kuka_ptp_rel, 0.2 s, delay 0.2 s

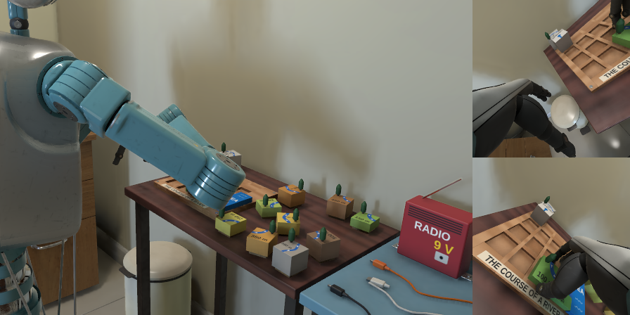R joints 52 49 -59 131 24 -92 73, 467 -197 42, 0 0 -100, 99 -13 0, 30, tips 15 16 124, 15 77 125, 6 44 63. L joints 27 -11 -32 121 -18 -115 22, 435 43 58, -17 0 -99, -99 0 17, 96, tips 15 12 123, 21 -106 124, 4 -106 125. Torso joints 215. Base. Camera -431 -1052 559, 73 60 -33, 64 -76 5

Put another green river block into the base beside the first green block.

R: PTP_REL {A1 0.07, A2 0.00, A3 0.04, A4 0.08, A5 0.09, A6 -0.11, A7 0.00}
R: GRIP(16.4)
R: SET_thumb({thumb_x -0.9, thumb_y -17.3, thumb_z 2.8})
R: SET_index({index_x -1.6, index_y 16.0, index_z 3.0})
